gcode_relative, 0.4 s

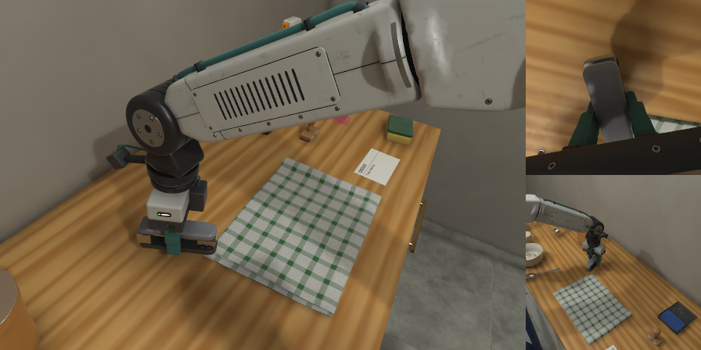R 698 418 51, 0 1 -100, 94 -34 0, 33. Camera 286 452 516, 72 -29 -62, -30 -95 10

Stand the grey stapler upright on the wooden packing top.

G91 G1 X8.8 Y-86.9 Z9.1 A0.0 B0.0 C0.0 S26.1
